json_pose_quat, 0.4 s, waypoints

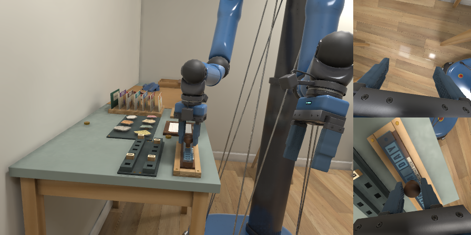R 447 75 69, 0 0 -100, -64 77 0, 37. L 429 460 161, 31 9 -95, -45 -87 -23, 94. Base. Camera 896 736 348, -50 -83 -25, -86 50 7
{"right": {"position": [0.447, 0.075, 0.069], "rotation": [0.001, 0.339, -0.941, -0.002], "gripper": 0.037}, "left": {"position": [0.429, 0.460, 0.161], "rotation": [0.082, -0.955, 0.246, -0.143], "gripper": 0.094}, "base": [0.000, 0.000, 0.000]}

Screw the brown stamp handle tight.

{"right": {"position": [0.447, 0.075, 0.068], "rotation": [0.002, 0.706, -0.708, -0.002]}, "left": {"position": [0.430, 0.460, 0.161]}}
